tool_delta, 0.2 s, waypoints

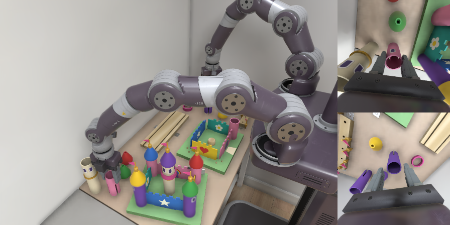R 195 638 1070, -1 100 1, -99 0 -13, 55. L -235 692 555, 1 100 0, 94 -1 -33, 42. Base. Camera 784, -2 59 81, 100 3 0

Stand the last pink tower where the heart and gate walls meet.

R500500500 L524502441500500511498 B500500500
